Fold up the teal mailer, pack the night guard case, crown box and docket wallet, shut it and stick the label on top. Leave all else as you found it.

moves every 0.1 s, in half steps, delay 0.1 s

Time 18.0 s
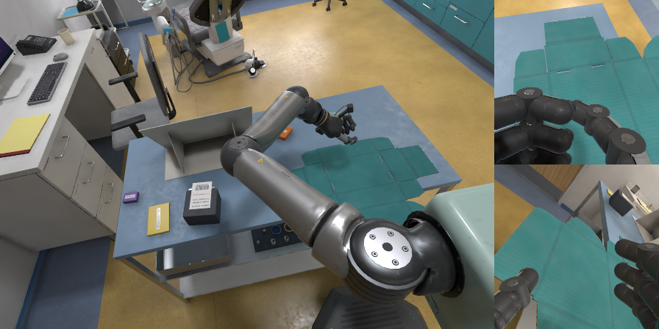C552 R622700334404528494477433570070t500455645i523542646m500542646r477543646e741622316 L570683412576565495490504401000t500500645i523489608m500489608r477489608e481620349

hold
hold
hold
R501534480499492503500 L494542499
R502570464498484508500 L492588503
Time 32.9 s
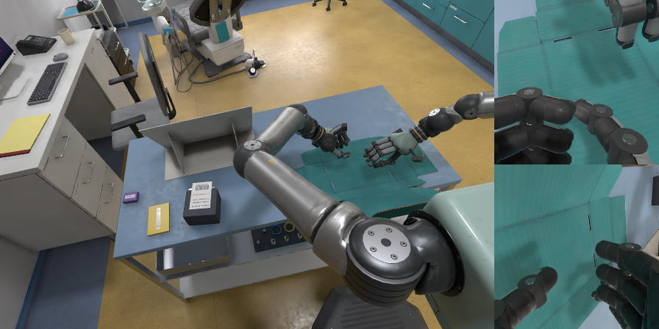C552 R589700399424564486436423498035t500473645i523526646m500525647r477526647e702621374 L568706416573568495485510402000t500504647i523489608m500489608r477489608e488628353

R489552491506498498500 L500490522521528513500
R498548494e483520507 L500488524522528511500
R502536496e487512506 L497488521522528511500e542462527
R500522500e489516502 L497488521521528513500
R501522497t500497501e491518501 L499488523521528513500
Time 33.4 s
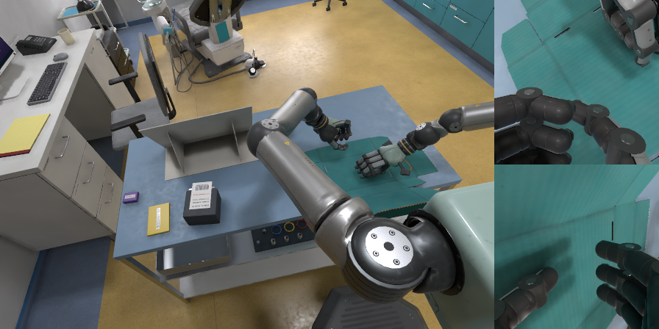C552 R583714397427567489434426490033t500475644i523526646m500525647r477526647e696626377 L568703423563577491456526414000t500500645i523489608m500489608r477489608e497618360

R501526497t500494502 L499492523522528511500
R499532496t500491503 L497492524522528511500
R497532495t500486505 L496492522522528511500
R497528495t500480506 L496490522522528511500
Rt500476507 L495490525522528511500
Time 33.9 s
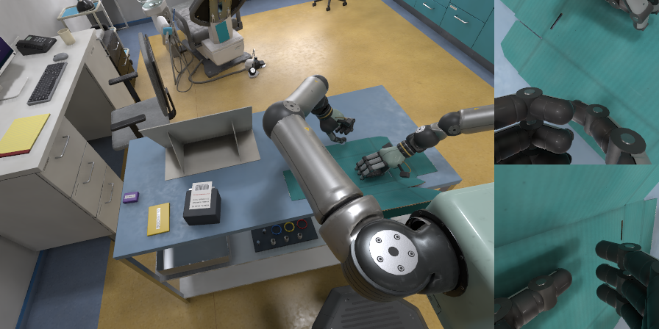C552 R584717397427567489434426489022t500487640i523526646m500525647r477526647e695628377 L567701429553585492434535434000t500500645i523489608m500489608r477489608e508610365

Rt500473507 L495492525521526513500
Rt500469508 L494492523521526513500
Rt500466508 L494492523522528511500
Rt500463507 L495490525522528511500
Rt500461507 L496492522522526511500
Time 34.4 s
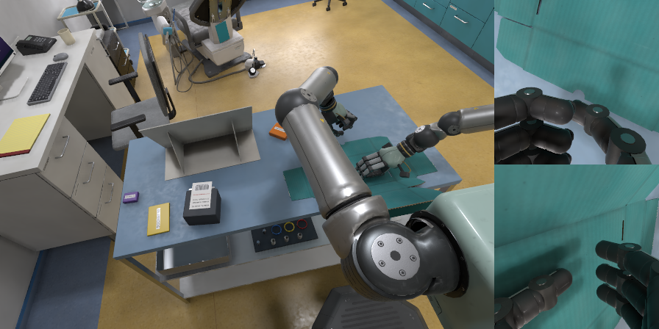C552 R584717397427568489433426489021t500487640i523526646m500525647r477526647e695628377 L566698436541591498416538462000t500500645i523489608m500489608r477489608e515604367

Rt500458506 L494490523522526511500
Rt500456505 L496494512512516507500
Rt500455505 L496498505504506502500
Rt500454504
Rt500454504
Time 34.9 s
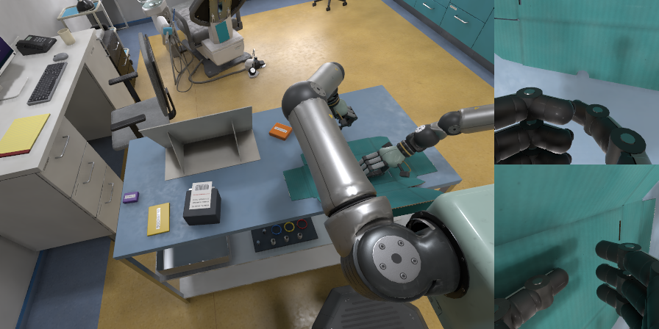C552 R583716397427567489434426489025t500483641i523526646m500525647r477526647e695628377 L565696441534594505407534486000t500500645i523489608m500489608r477489608e518601367

Rt500453503
Rt500454503
L497502502
L498504504
hold
hold
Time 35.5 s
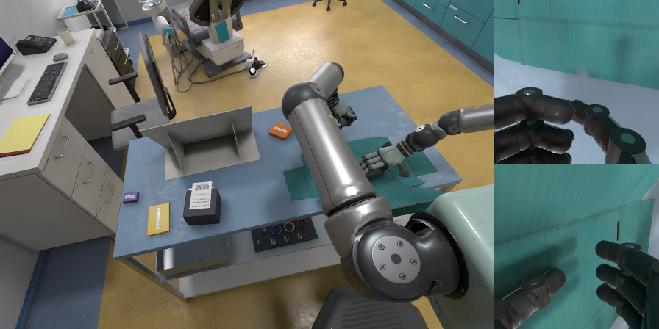C552 R583716397427567489434426489027t500481641i523526646m500525647r477526647e695628377 L565697441534594505407534486000t500500645i523489608m500489608r477489608e519601367

hold
L495536513500498500500
L490570524e529568514
L492576520
L495560511
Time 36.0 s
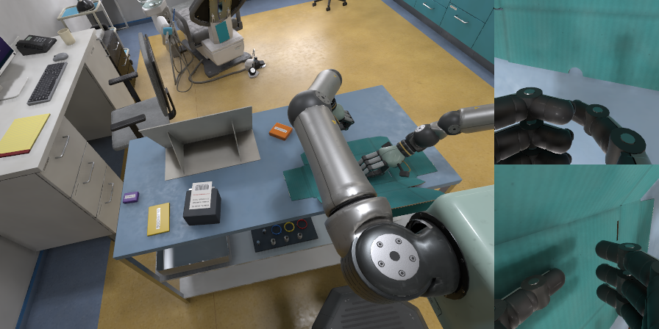C552 R583715397427567489434426489028t500480641i523526646m500525647r477526647e695628377 L564706444534594505407534485000t500500645i523489608m500489608r477489608e522608369

L497550502
L497546499
L497528502
L497512502
L497502499
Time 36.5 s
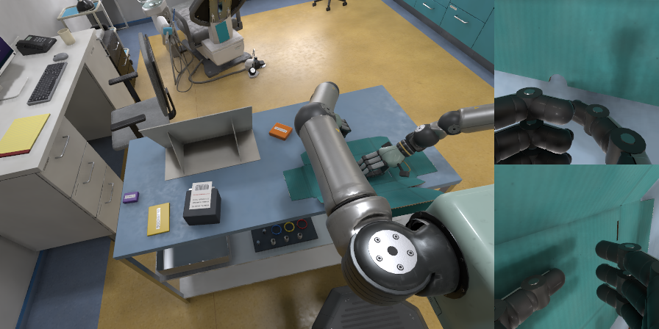C552 R583715397427567489434426489028t500480641i523526646m500525647r477526647e695628377 L564717445534594506407534485000t500500645i523489608m500489608r477489608e526618370

hold
hold
hold
L498504501
L498508501
L498512501
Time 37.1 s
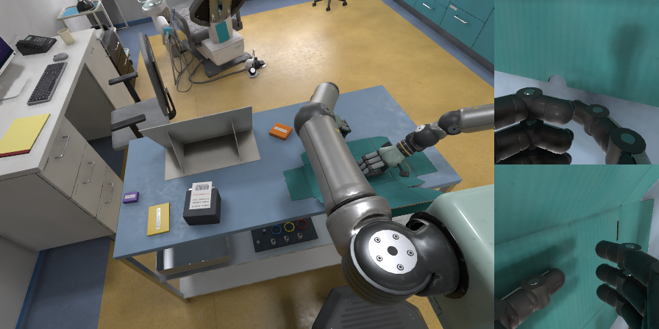C552 R583715397427567489434426489028t500480641i523526646m500525647r477526647e695628377 L564717445534594506407534485000t500500645i523489608m500489608r477489608e526618370

L498512501
L497512499
L498510501
L498510501
L498514501
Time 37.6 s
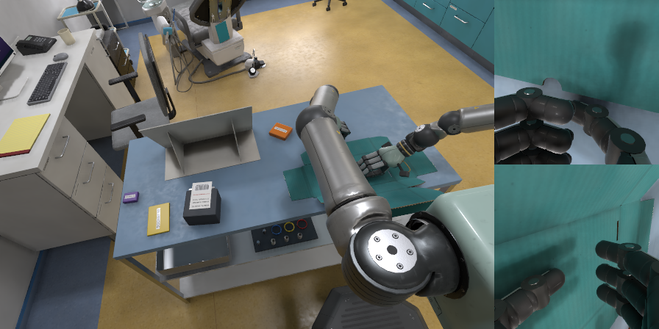C552 R583715397427567489434426489028t500480641i523526646m500525647r477526647e695628377 L564720445534594506407534485000t500499644i523489608m500489608r477489608e527621370

R498500501500500500500 L498500501t500502501
L500498500
Lt500504502
Rt500468500
Rt500469500 Lt500504502
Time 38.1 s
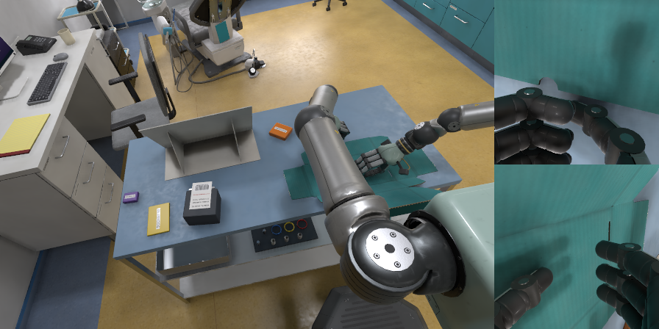C552 R582713397426567489434426488040t500469644i523526646m500525647r477526647e695626377 L563720445534594506407534485000t500498644i523489608m500489608r477489608e527621370

Rt500471501
R509530496t500473501 L499500496
R514546493t500474501 L500500490t500503502
R517556489t500474502 L501502487t500503502
R512552489t500472503 L499502488
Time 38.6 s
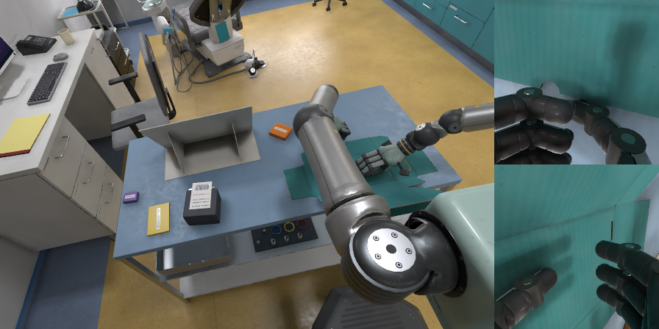C552 R583714398426567490435425488033t500475643i523526646m500525647r477526647e696627377 L564720444534594506407534485000t500500645i523489608m500489608r477489608e525620370

L499502488497500499500
Rt500464505 L500504483
Rt500462505 L501504480
R504536488t500460505 L503504476
Rt500459504 L506504474
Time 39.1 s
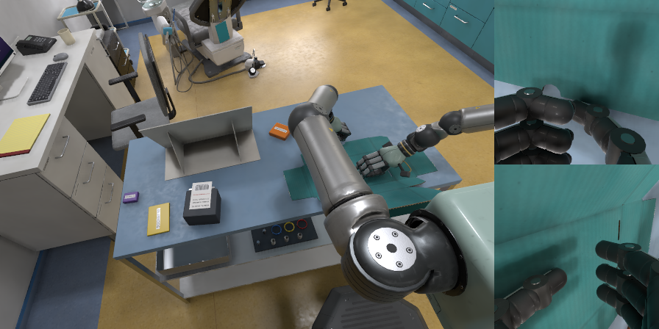C552 R584716397427567490434426488026t500482642i523526646m500525647r477526647e696628376 L564719443533594507407534485000t500501646i523489608m500489608r477489608e522618369

Rt500458504
Rt500457504
Rt500456504 L508508483t500499499
Rt500455503
L506504481t500498499
Rt500454503 L508496480
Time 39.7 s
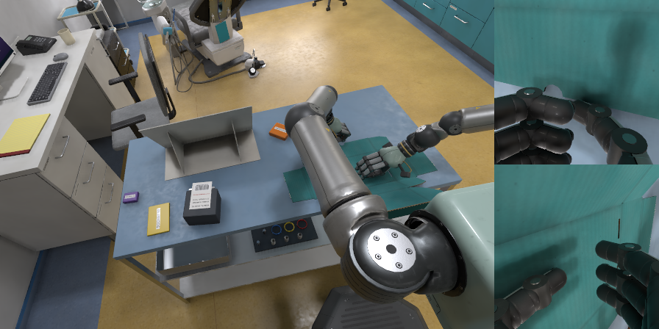C552 R584716397427567490434426488027t500482642i523526646m500525647r477526647e696628376 L563719442533594507407534485000t500502646i523489608m500489608r477489608e520617369

L509486477t500497499
L509476474t500496498
L510470469t500495498
L513466462
L515468458t500495497
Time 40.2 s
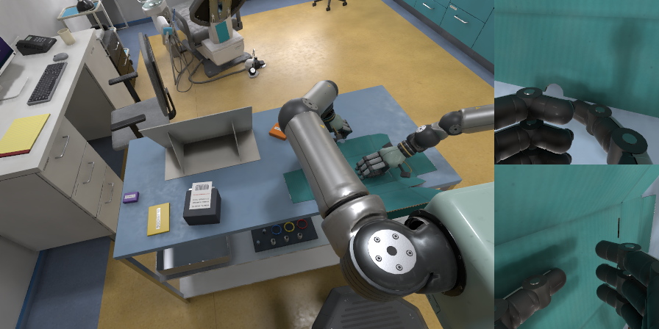C552 R583716397427567489434426488027t500481642i523526646m500525647r477526647e696628376 L563712440533594508407534484000t500502646i523489608m500489608r477489608e517613368

L515474458t500495498
L514480471t500496498
L505482507t500499500
L495488535t500502501
L492514542
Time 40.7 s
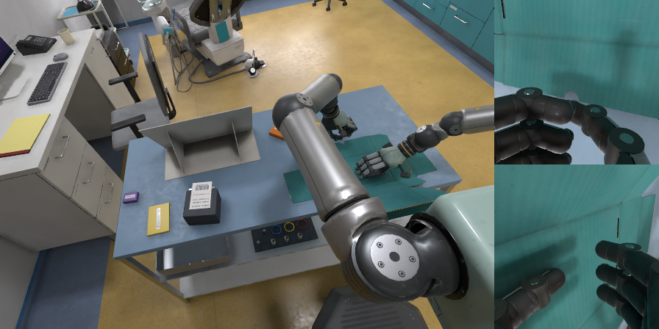C552 R583715397426567490434426488028t500481642i523526646m500525647r477526647e696628376 L565705435534594505407534485000t500497644i523489608m500489608r477489608e513607367

L493534539
L495544532
L496546522
L497546509
L499540498
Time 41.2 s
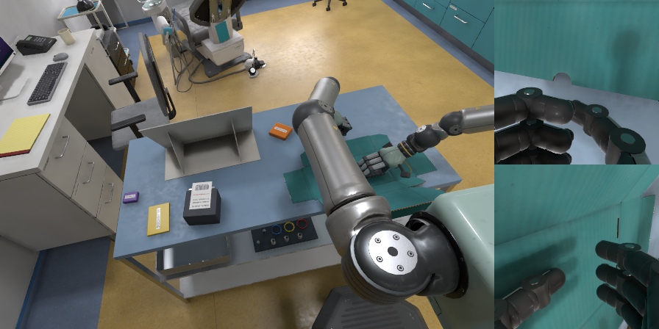C552 R583715397426567490434426488027t500481642i523526646m500525647r477526647e696628376 L564714444534594505407534485000t500499645i523489608m500489608r477489608e525616370

L500526486
L501506480
L501484480
L501470477e469464494
L505464468
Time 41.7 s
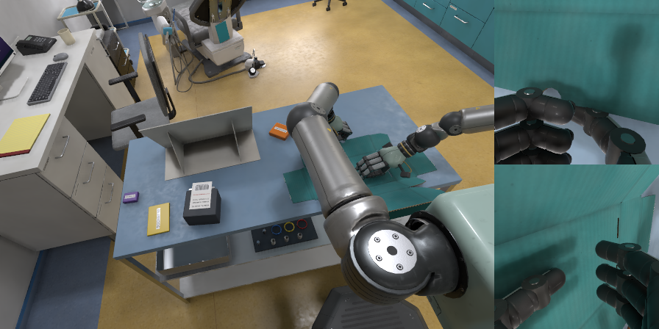C552 R583715397426567490434426488027t500481642i523526646m500525647r477526647e696628376 L564716441534594506407534485000t500499645i523489608m500489608r477489608e521617369

L505466458t500501501
L505472451
L506478445t500502501
L508486441t500503502
L508492444t500504502
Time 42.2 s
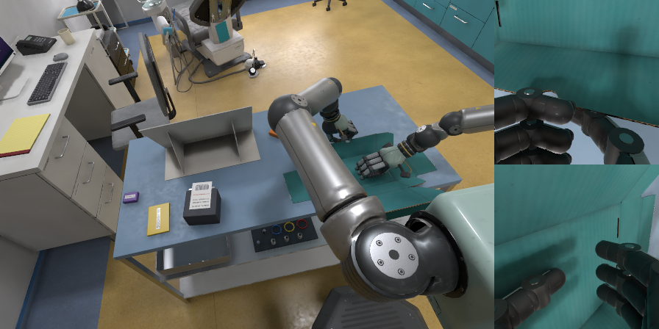C552 R583715397426567490434426488027t500481642i523526646m500525647r477526647e696628376 L566706430534594506407534485000t500498644i523489608m500489608r477489608e510607366

L507494447
L506498448500500500500e474488486
L504500449t500503501
L497504449
L486508454t500502500
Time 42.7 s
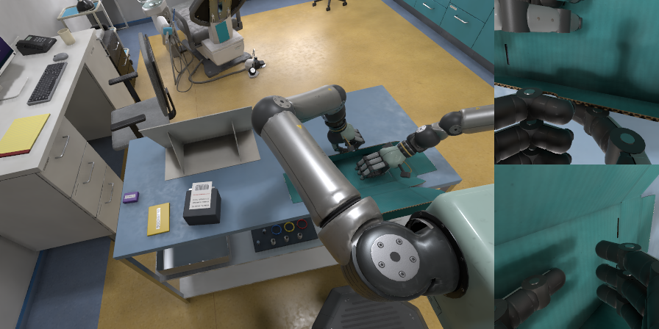C552 R583715397426567490434426488027t500481642i523526646m500525647r477526647e696628376 L568705416534594506407534485000t500501646i523489608m500489608r477489608e501604361

L481510465
L487508477
L493506490
hold
hold
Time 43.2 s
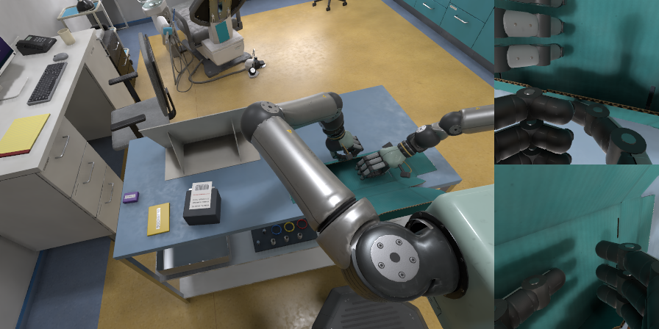C552 R583715397426567490434426488027t500481642i523526646m500525647r477526647e696628376 L565706410534594506407535485000t500500645i523489608m500489608r477489608e495604358

L488484511
L476464521
L467456523
L460462515
L443468505t500500501e475474478
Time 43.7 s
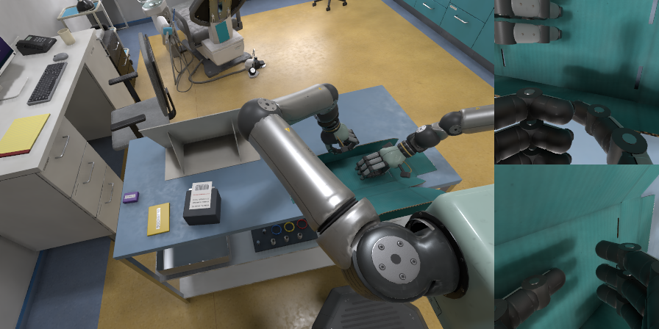C552 R583715397426567490434426488027t500481642i523526646m500525647r477526647e696628376 L560699414534594505407535485000t500501645i523489608m500489608r477489608e494601357

L426474495t500499500
L417480481
L408490471499500498500t500498499
L407500467499500496500
L408508464500500493500
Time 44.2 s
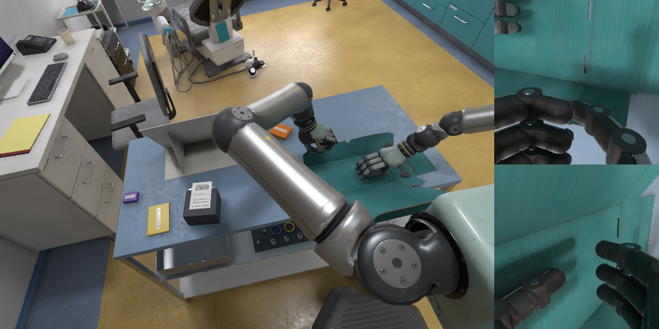C552 R583715397426567490434426488028t500481642i523526646m500525647r477526647e696628376 L539693409535593506408536485000t500501645i523489608m500489608r477489608e481596347

L410516460502500492500
L411520459502500492500
L414528455500500493500
L425534454500500493500e461542442
L437546453e468544449
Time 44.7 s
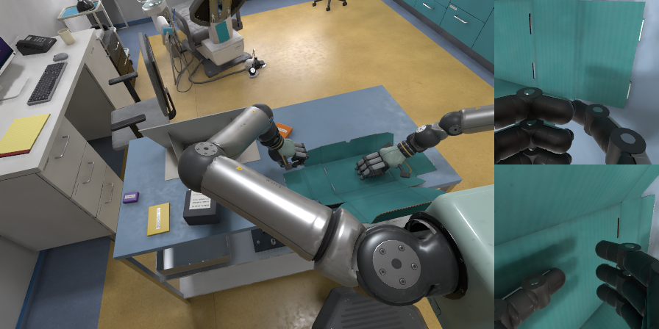C552 R583715397427567490434426488028t500481642i523526646m500525647r477526647e696628376 L518698399542591507411543485000t500500645i523489608m500489608r477489608e465601329

L449554457
L464556469
L482554484
L494554495
L500548500e501528509
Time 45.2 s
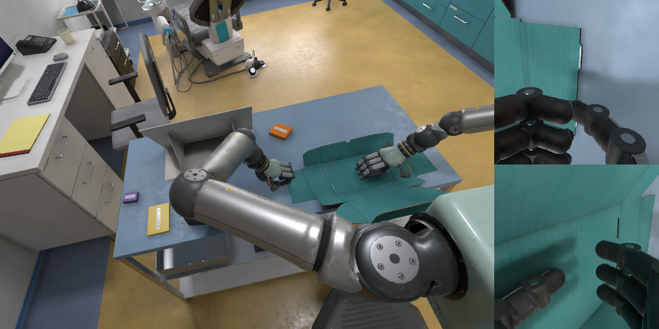C552 R583715397427567490434426488028t500480642i523526646m500525647r477526647e696628376 L505713388544590507412544485000t500500645i523489608m500489608r477489608e460610320

R505538497 L501528502e498524504
L500510500
hold
hold
hold
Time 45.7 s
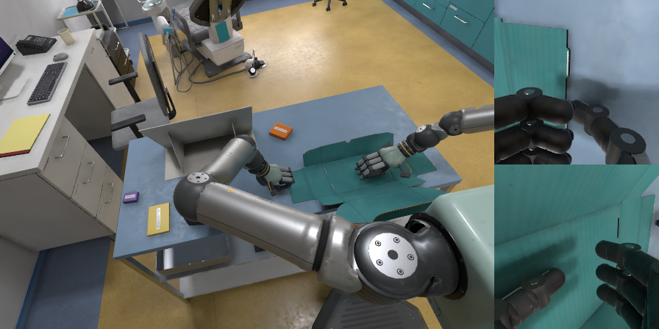C552 R583715397427567490434426488028t500480642i523526646m500525647r477526647e696628376 L505718388543590507411544485000t500500645i523489608m500489608r477489608e460614321

hold
L502500503
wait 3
L501502502
L501506502
L501510502
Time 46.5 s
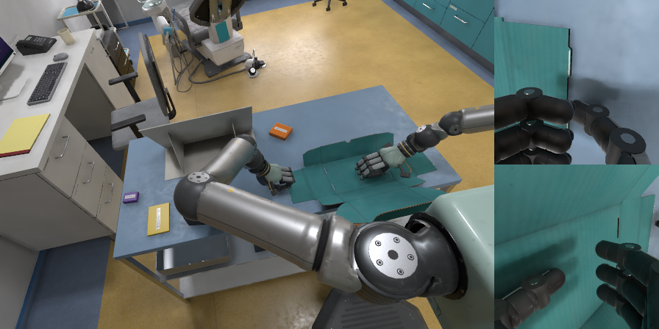C552 R583715397427567490434426488028t500480642i523526646m500525647r477526647e696628376 L506718389543590507411544485000t500500645i523489608m500489608r477489608e460614321

L499512503
L499512503
L500512500
L500512500
R501500502500500500500 L500498500t500502501
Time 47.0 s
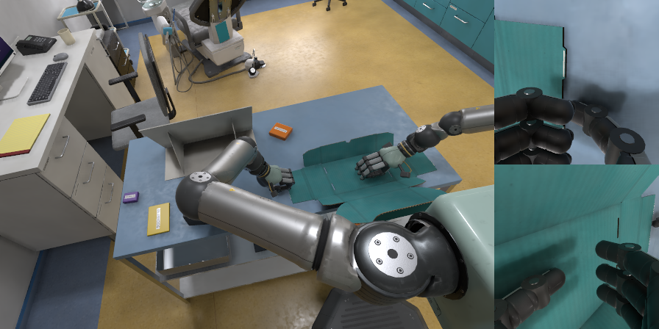C552 R583715397427567490434426488028t500480642i523526646m500525647r477526647e696628376 L505720389543590507411544485000t500498644i523489608m500489608r477489608e460615322

hold
Lt500504502
Rt500467500 Lt500502501
R509522499t500469500
Rt500471500 Lt500502501
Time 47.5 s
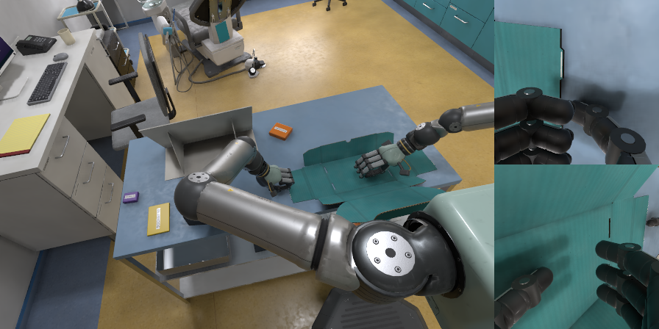C552 R582713397426567490434426487039t500469645i523526646m500525647r477526647e696627376 L505720389544590507411544485000t500499645i523489608m500489608r477489608e460615321

R511530498t500472500 L506502498
R514548495t500473501 L513502494
R515554494t500473501 L515500490498498501500
R513550494t500471503 L515502490498496501500
Rt500467504 L516502492
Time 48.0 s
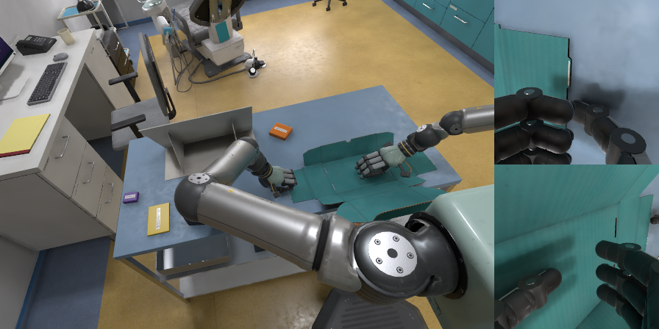C552 R583715397426567491434426487029t500479642i523526646m500525647r477526647e697628376 L508720387543590507411544484000t500500645i523489608m500489608r477489608e460615321

Rt500464505 L514502493500498500500t500501501
Rt500462505 L514502495
Rt500460505 L514502500
Rt500459505 L514504500
L514504500t500499500
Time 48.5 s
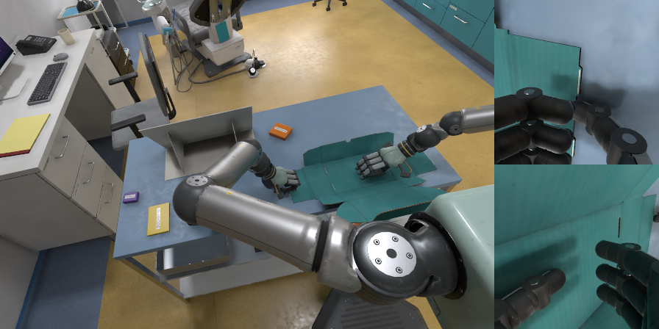C552 R584716397427568491434426487027t500481641i523526646m500525647r477526647e696628376 L510719386542590508412543483000t500502646i523489608m500489608r477489608e459616320

Rt500459504 Lt500498500
Rt500458504 Lt500497499
Lt500496499
L512504499t500495499
Rt500457504 L512496499t500495498
L514488500t500494498
Rt500456503 L514480500
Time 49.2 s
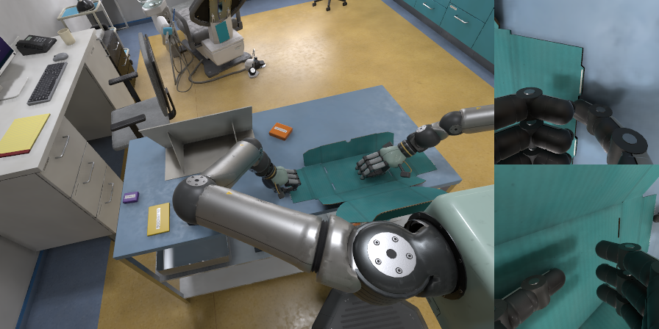C552 R584716397427568491434426487028t500481641i523526646m500525647r477526647e696628376 L510719386542590508411543483000t500504647i523489608m500489608r477489608e459615320

L518472502t500491496
L524468503
Rt500456503 L528464505t500488495
L533466506
L539468507t500486494
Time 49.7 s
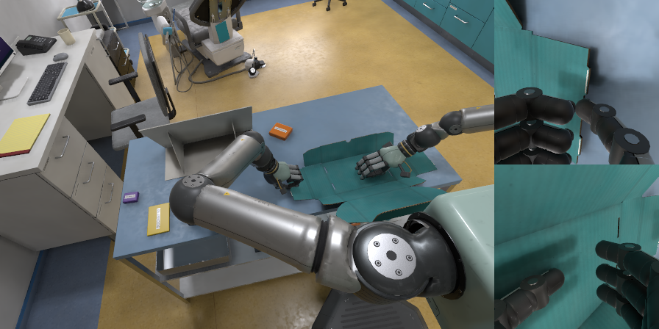C552 R583715397427568491434426487029t500480641i523526646m500525647r477526647e697628376 L512712386542591508411542482002t500508649i523489608m500489608r477489608e459613319

L546472507t500484492
L543480507t500482491
L535496505
Lt500488494
Lt500494497
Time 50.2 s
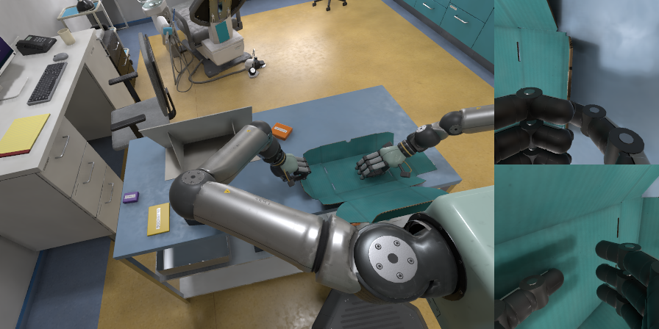C552 R583715397427567491434426487029t500479641i523526646m500525647r477526647e696628376 L519704388542590508411543483000t500493641i523489608m500489608r477489608e460611320

Lt500499499
L500502500t500501501e501496502
R507536493 L490492500t500510506e495490493
R507534493 L477482499t500511507e492490484
R507532493 L473480496500498500500t500510506e492490481
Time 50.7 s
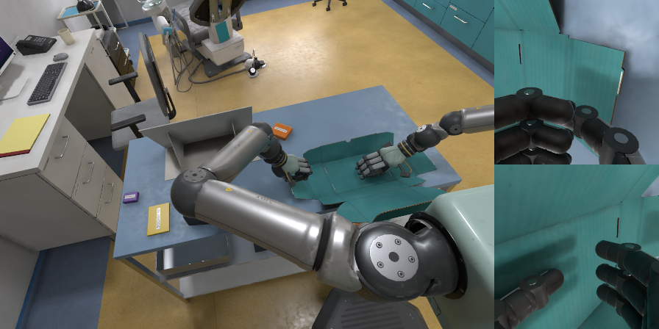C552 R583715397427567491434426487029t500479641i523526646m500525647r477526647e696628376 L520705387543590507412544483000t500488638i523489608m500489608r477489608e460610320

R507530493 L474478501e495492486
R507528493 L490480517497488499500
R507528493 L504478538496478498500t500502501
L518480555493470497500
L525480565492466496500
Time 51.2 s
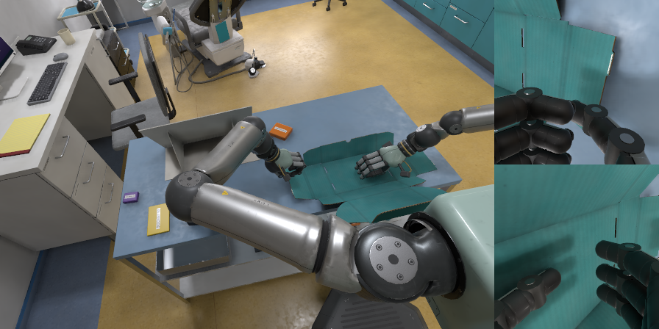C552 R583715397427567491434426487032t500476642i523526646m500525647r477526647e697628376 L515699391543590510414544474000t500499645i523489608m500489608r477489608e459608318

Rt500461502 L528480566494464495500
L528480566495464496500
Rt500461503 L527480564493464497500e525492544
Rt500462503 L526478567493464497500e529490546
L527478569495464496500e530496545
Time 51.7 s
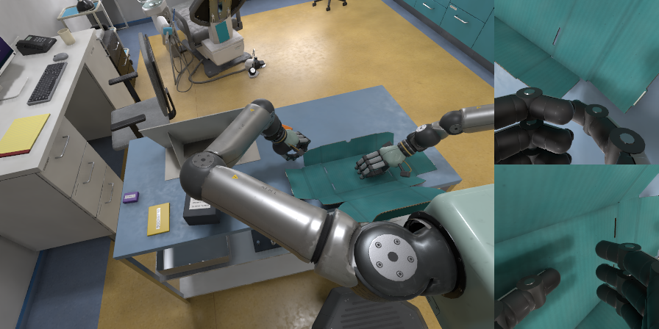C552 R583715397426567491434426487032t500476642i523526646m500525647r477526647e697628376 L521693409541589518429544445000t500500645i523489608m500489608r477489608e465608329

L526480567494464495500e532498544
Rt500463503 L526480567494462495500
L528480566495462496500
Rt500463503 L527480564493464497500
L527480564493464497500
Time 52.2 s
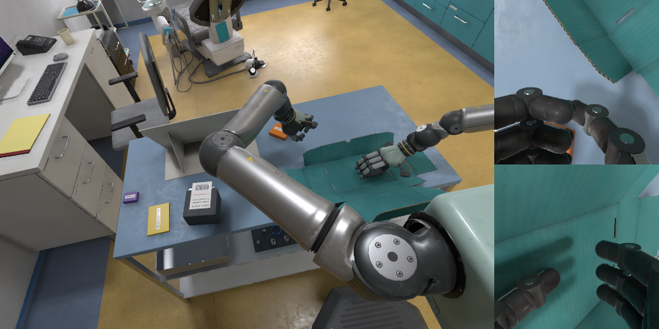C552 R583714397426567491434426487032t500476643i523526646m500525647r477526647e697628376 L528687428537589526455542421000t500500645i523489608m500489608r477489608e474607341

Rt500464503 L527480564493464497500
L526480562495466496500
L517488539496478498500
hold
L498500501
